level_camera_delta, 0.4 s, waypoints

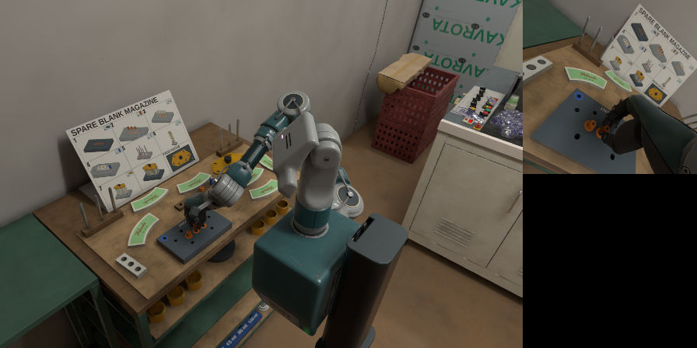R -160 873 858, -6 100 1, -77 -5 64, 6, tips 15 35 124, 24 58 126, 7 55 125, -10 43 56, -22 42 51. Base. Camera 936, 3 61 79, 100 -5 0

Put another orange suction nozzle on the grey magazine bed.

R501509500500500501494t502519493i498487495m499492496r500500500l500500499
